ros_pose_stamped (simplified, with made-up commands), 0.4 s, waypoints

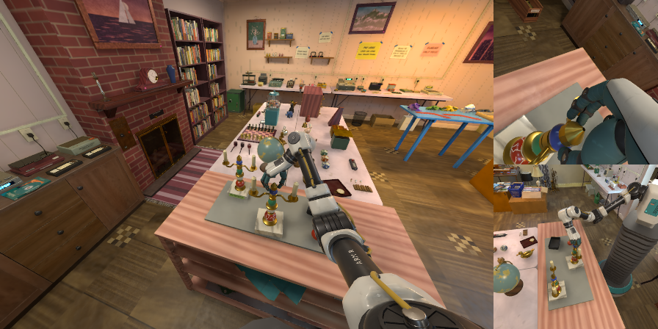R 518 -345 1061, 0 0 -100, 26 97 0, 35, tips 15 21 124, 24 71 125, 6 71 125, -10 40 63, -21 39 57. Base. Camera 74 -39 1556, 75 -31 -58, -38 -93 0
pose: {position: {x: 0.5180, y: -0.3454, z: 1.0609}, orientation: {x: 0.129, y: 0.992, z: 0.002, w: 0.001}}
gripper: {position: 0.0348}
thumb: {thumb_x: 0.0150, thumb_y: 0.0211, thumb_z: 0.1243}
index: {index_x: 0.0242, index_y: 0.0712, index_z: 0.1251}
middle: {middle_x: 0.0064, middle_y: 0.0706, middle_z: 0.1252}
ring: {ring_x: -0.0096, ring_y: 0.0402, ring_z: 0.0628}
little: {little_x: -0.0211, little_y: 0.0391, little_z: 0.0566}
base: {forward: 0.0000, left: 0.0000, turn_left: 0.000}

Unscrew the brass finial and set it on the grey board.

pose: {position: {x: 0.5184, y: -0.3473, z: 1.0602}, orientation: {x: 0.130, y: 0.992, z: 0.002, w: 0.001}}
gripper: {position: 0.0341}
thumb: {thumb_x: 0.0150, thumb_y: 0.0222, thumb_z: 0.1244}
index: {index_x: 0.0242, index_y: 0.0713, index_z: 0.1250}
middle: {middle_x: 0.0064, middle_y: 0.0708, middle_z: 0.1253}
ring: {ring_x: -0.0095, ring_y: 0.0399, ring_z: 0.0652}
little: {little_x: -0.0212, little_y: 0.0391, little_z: 0.0589}
base: {forward: 0.0001, left: 0.0003, turn_left: 0.000}
